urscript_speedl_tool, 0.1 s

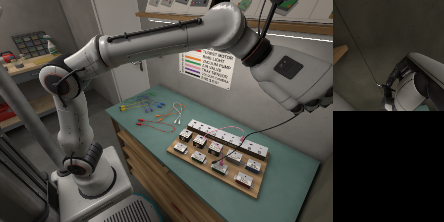R 361 241 351, 69 66 29, 38 1 -93, 0, tips 25 54 155, 27 78 158, 10 64 89, -15 61 79, -32 59 72. Base. Camera 731, -4 60 80, 100 7 0

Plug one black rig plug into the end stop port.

speedl(in_tool([-0.016, 0.060, 0.071, -0.14, 0.06, 0.11]), a=5)
rq_move(255)
set_thumb([0.000, 0.000, 0.000])
set_index([0.000, 0.000, 0.000])
set_middle([0.000, 0.000, 0.000])
set_ring([0.000, 0.000, 0.000])
set_little([0.000, 0.000, 0.000])
set_base([0.000, 0.000, 0.00])
